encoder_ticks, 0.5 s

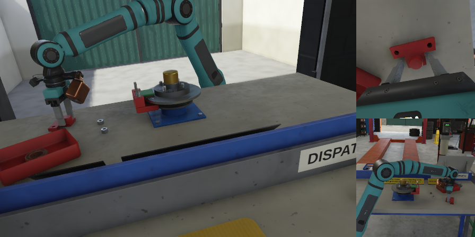R joints 77 22 82 0 76 -140, 236 -789 24, 0 0 -100, -89 45 0, 64. Camera 1168 -785 371, -82 38 -42, 45 89 -8
2930,2294,2980,2047,2916,449,64

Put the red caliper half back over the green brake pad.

2929,2296,2990,2047,2903,450,24
